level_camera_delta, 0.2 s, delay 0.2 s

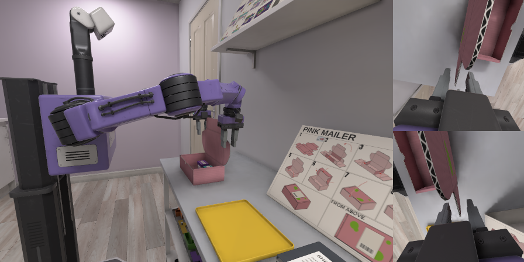R 134 183 772, -4 99 13, 95 0 31, 36. L 36 183 1050, 5 99 -13, -94 0 -34, 35. Base. Camera 362, 0 16 99, 100 0 0

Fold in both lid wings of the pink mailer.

R500500500500500500497 L500500500500500500497 B500500500
